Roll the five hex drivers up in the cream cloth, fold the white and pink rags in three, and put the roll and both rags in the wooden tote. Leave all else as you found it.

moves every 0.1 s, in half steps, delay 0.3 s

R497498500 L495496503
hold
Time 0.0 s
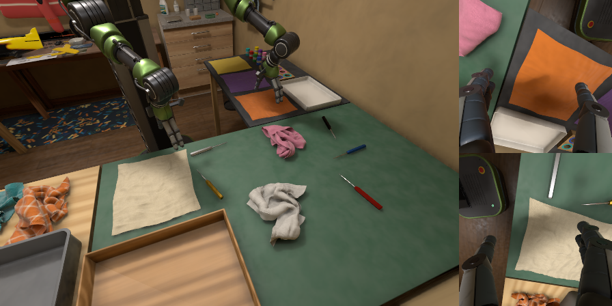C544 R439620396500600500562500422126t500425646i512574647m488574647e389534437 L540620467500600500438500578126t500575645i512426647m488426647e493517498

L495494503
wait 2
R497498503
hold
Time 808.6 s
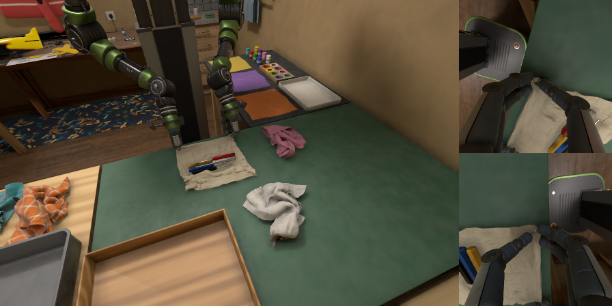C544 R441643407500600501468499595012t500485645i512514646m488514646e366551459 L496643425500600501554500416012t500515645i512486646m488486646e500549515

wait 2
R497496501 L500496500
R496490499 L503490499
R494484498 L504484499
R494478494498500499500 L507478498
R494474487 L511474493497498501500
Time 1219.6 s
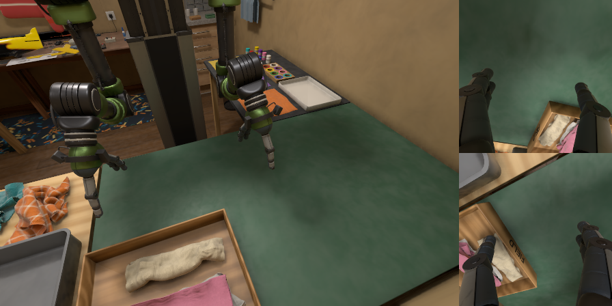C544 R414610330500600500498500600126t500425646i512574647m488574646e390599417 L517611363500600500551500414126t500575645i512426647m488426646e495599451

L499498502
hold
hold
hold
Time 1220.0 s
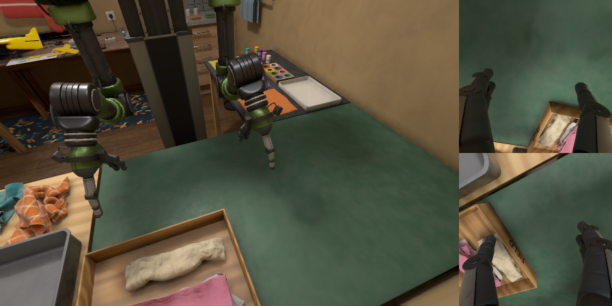C544 R414610330500600500498500600126t500425646i512574647m488574646e390599417 L517611363500600500551500414126t500575645i512426647m488426646e495599451

hold
hold
hold
hold
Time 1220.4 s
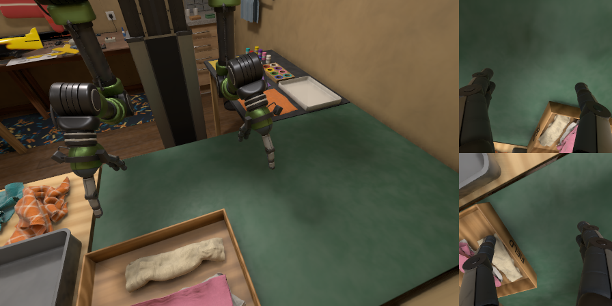C544 R414610330500600500498500600126t500425646i512574647m488574646e390599417 L517611363500600500551500414126t500575645i512426647m488426646e495599451

done
